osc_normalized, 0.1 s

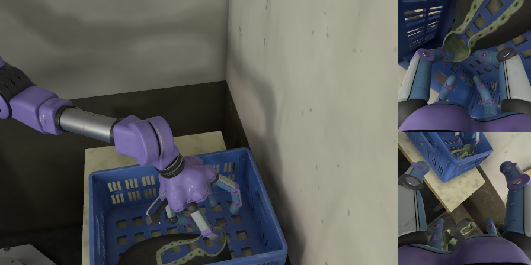R 692 -229 470, 47 71 -52, 80 -60 -9, 195, tips 0 -110 179, 109 0 179, 0 109 179, -109 0 179. L 854 201 379, 48 10 -87, -75 -47 -46, 76, tips 0 48 179, 48 0 179, 0 -48 179, -47 0 179. Camera 1040 -306 1203, -28 65 -71, 93 38 -2

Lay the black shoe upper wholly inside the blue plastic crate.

[0.000, 0.000, 0.000, 0.000, 0.000, 0.000, -1.00, 0.000, 0.000, 0.000, 0.000, 0.000, 0.000, 0.000, 0.000, 0.000, 0.000, 0.000, 0.000, -0.029, 0.011, 0.129, 0.000, 0.000, 0.000, 0.23, 0.000, 0.000, 0.000, 0.000, 0.000, 0.000, 0.000, 0.000, 0.000, 0.000, 0.000, 0.000]
